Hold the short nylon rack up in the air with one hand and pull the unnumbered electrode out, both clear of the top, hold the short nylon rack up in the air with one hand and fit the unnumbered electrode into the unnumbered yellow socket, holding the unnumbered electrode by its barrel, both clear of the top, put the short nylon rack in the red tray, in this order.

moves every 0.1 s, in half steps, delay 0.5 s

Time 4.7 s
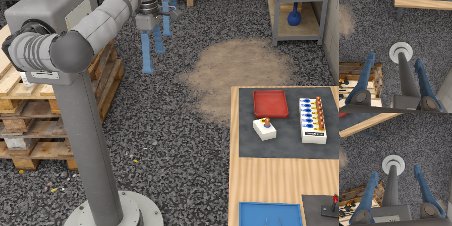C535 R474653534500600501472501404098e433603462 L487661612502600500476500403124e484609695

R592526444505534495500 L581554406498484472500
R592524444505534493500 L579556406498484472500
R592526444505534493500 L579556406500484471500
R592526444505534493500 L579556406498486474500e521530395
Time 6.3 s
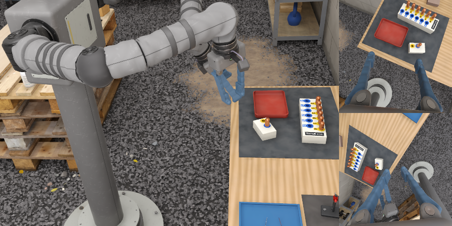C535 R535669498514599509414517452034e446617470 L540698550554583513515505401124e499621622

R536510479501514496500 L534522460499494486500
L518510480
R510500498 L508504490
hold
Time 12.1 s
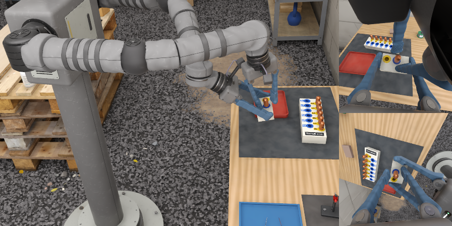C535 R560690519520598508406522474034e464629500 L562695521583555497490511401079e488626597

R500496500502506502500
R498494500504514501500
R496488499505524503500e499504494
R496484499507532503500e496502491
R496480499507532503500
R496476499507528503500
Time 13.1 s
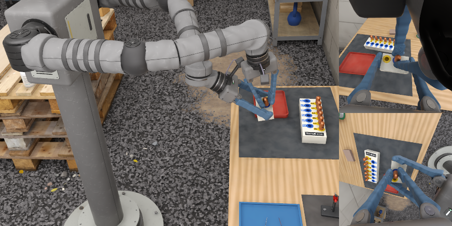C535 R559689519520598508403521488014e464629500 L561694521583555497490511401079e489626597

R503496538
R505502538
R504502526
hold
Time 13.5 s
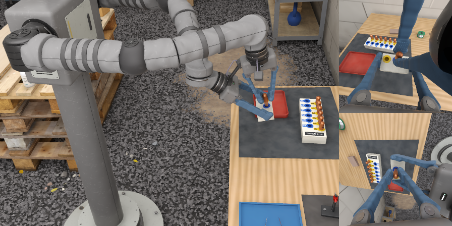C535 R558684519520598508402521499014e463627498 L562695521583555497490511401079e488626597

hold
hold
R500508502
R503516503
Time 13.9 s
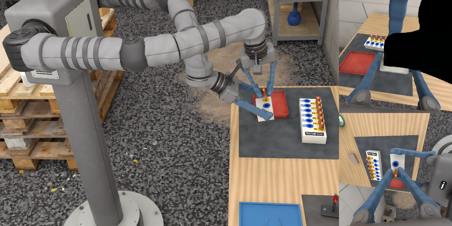C535 R559683524520598508402520499014e464627501 L562695521583555497490511401079e488626597

R503522503
R505524503
R505524503
R505524503
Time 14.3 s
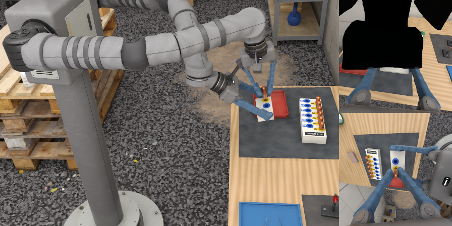C535 R559683525520598509402520499014e464627502 L562695521583555497490511401079e488626597

R504522501
R502520502
R502520502
R500522502
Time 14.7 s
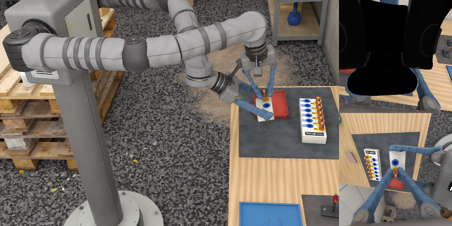C535 R559687526520598509402520499014e465628503 L562695521583555497490511401079e488626597

R500526502
R500528502
hold
R500520500
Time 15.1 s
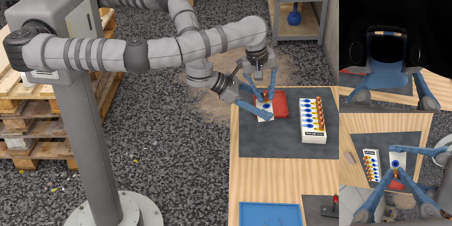C535 R560690526520598509402520499014e465630504 L562696521583555497490510401079e489626597

R500506498
R498494498
R497484497
R497480497
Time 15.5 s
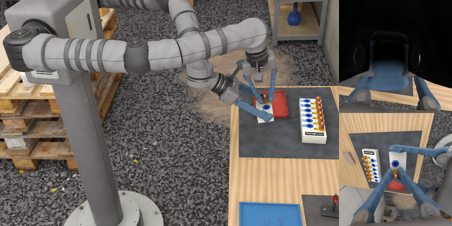C535 R560691527520597509402521499014e465631504 L562697521583556497490510401079e489627598

R498484498
hold
hold
hold
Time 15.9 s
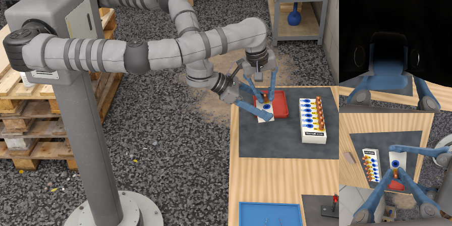C535 R560690526521597509402521499014e465630503 L562695521583556497490510401079e489627598

R500500500500500500500
hold
hold
hold
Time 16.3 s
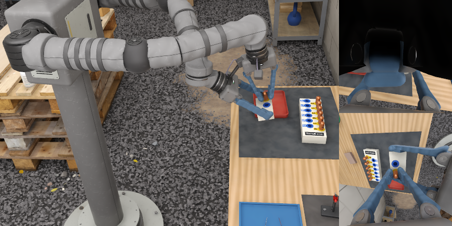C535 R560689526520598509402521499014e465629503 L562694521584555497490511401079e488626597

hold
R500496500500500500514
hold
hold
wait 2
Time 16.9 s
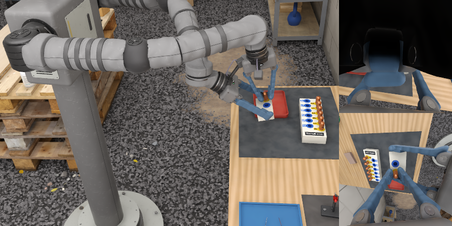C535 R560689526520598509402521499014e465630504 L562694521583555497490511401079e488626597

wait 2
R496490499
R493472497
R488444492
R483418489
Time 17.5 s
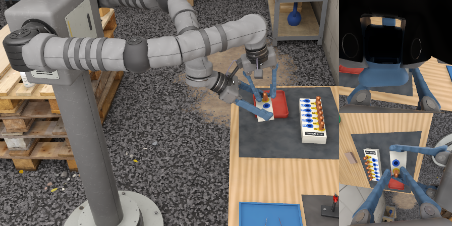C535 R560688526521597509402521499028e465629504 L562695521583555497490511401079e488626597

R483410471 L503502512500500502500
R488416445 L511508530499500504500
R493434422 L522516563497502507500
R499452406 L531524589496502511500
R500466412 L537530610495502513500
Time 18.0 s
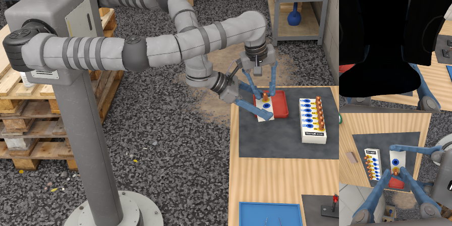C535 R559684526521597508402521499028e465627502 L562695521583555497490510401079e488626597

R500478428 L540532620493500516500
R502486452 L540538624493500516500
R501492475498500500500 L540542622495500515500e531514620
R500498492 L539552618495500515500
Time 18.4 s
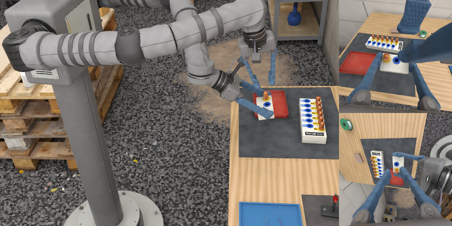C535 R557670518521597509402521499028e462619498 L563696525582557497489510401079e491625602

L538560612495500513500
L532560595496500511500
L525550574496502509500
L515534548
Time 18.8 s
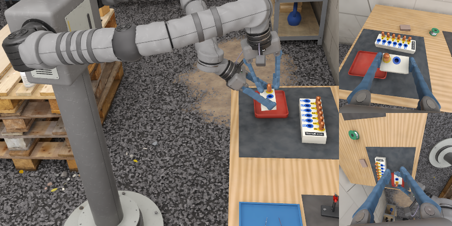C535 R557666505521597509402521499028e462616497 L569701544578563494488505401079e498624621

hold
R500500500 L502506510500500502500
L500500502
hold
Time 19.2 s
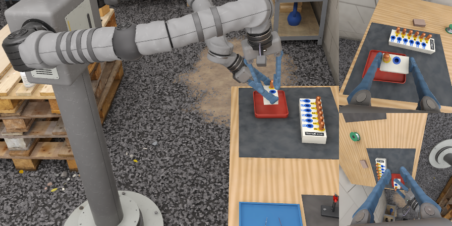C535 R557665504520598508402521499028e462616497 L576712565572569492487501401079e502630641

hold
L500512500
L500526500
L498536500
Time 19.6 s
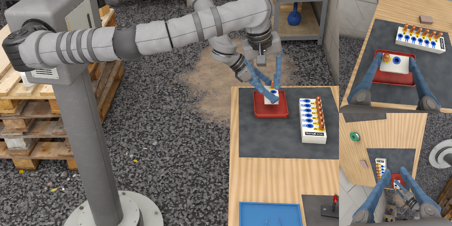C535 R557665504520598508402520499028e462616498 L578715569570571491487500401079e502631644

L498536500
L500528500
L500522500
L500514500
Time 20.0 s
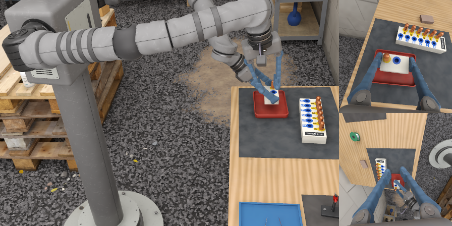C535 R557665504520598508402520499028e462616498 L578717570570571491487500401079e502632643

hold
hold
hold
hold
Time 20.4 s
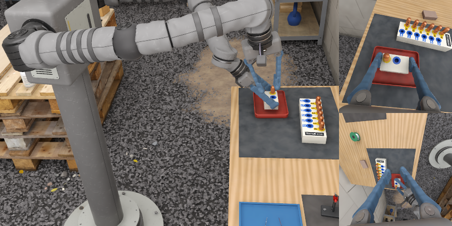C535 R558665504520598508402520499028e462616498 L578722570570571491487500401079e502636642

L500502500500500500521
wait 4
L500500500
hold
hold
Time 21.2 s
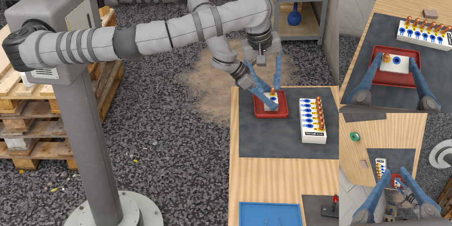C535 R557665504520598508402520499028e462616498 L578723570570570491487501401079e502636642

L498488500
L494470501
L482444502
L468418503
L452402507
L443394509
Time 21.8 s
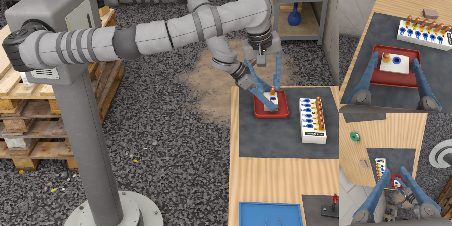C535 R557665504520598508402520499028e462616498 L578723570570571491487501401100e502636642

L443406509
L452424507
L468452505
L484474502
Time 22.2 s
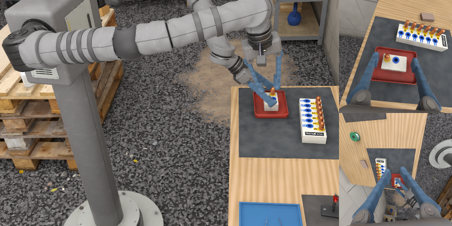C535 R557665504520598508402520499028e462616498 L574713570571570491487500401100e502627646

L494490501
hold
hold
hold
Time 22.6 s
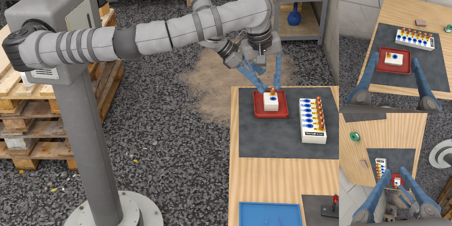C535 R557665504520598508402520499028e462616498 L565698571571570491487500401100e501616650

hold
hold
hold
hold
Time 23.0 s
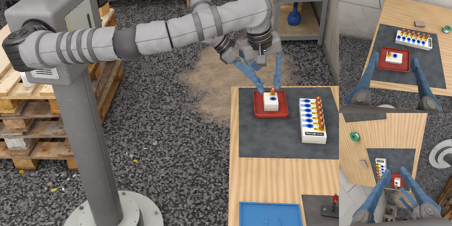C535 R557665504520598508402520499028e462616498 L564696571570571491487501401100e501615651

hold
hold
hold
hold
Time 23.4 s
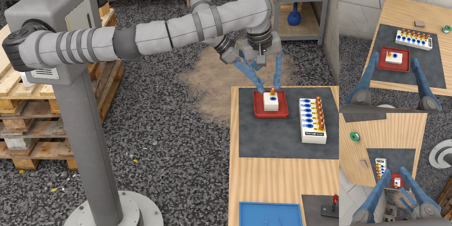C535 R557665504520598508402520499028e462616498 L564696571570571491487501401100e501615651

hold
hold
hold
hold
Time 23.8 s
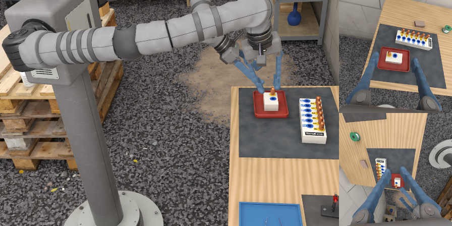C535 R557665504520598508402520499028e462616498 L564696571570571491487501401100e501615651

done
